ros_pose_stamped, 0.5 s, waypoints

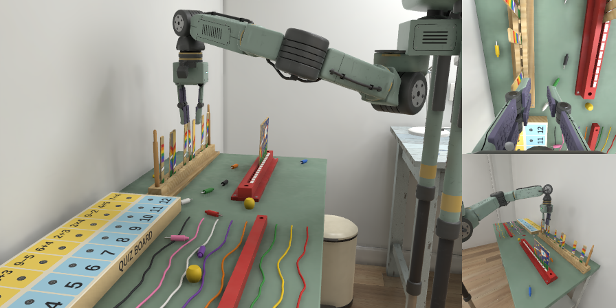R 764 72 955, 1 -1 -100, -100 0 0, 25. Base. Camera 395 1236 1145, 21 -95 -23, -98 -22 0
pose: {position: {x: 0.7637, y: 0.0719, z: 0.9554}, orientation: {x: 0.708, y: -0.706, z: 0.005, w: 0.002}}
gripper: {position: 0.0251}
base: {forward: 0.0000, left: 0.0000, turn_left: 0.000}

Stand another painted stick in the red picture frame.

pose: {position: {x: 0.8158, y: 0.1142, z: 0.9274}, orientation: {x: 0.708, y: -0.707, z: 0.001, w: -0.002}}
base: {forward: 0.0006, left: 0.0003, turn_left: 0.000}
